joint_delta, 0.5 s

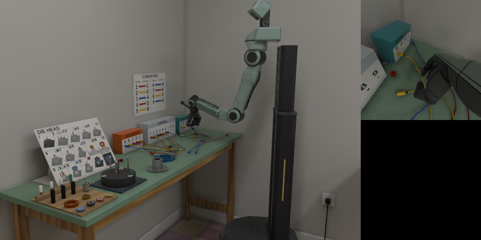R joints 23 12 98 -31 -92 92, 546 -305 80, 35 -3 -94, -40 -91 -12, 10, tips 22 36 128, 23 77 131, 8 53 90, -13 48 80. Torso joints 758. Base. Camera 202 2208 586, 16 -97 -18, -99 -16 0

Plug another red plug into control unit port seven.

R566439514463595457501t500501500i500500500m500500499r500500500 B500500500
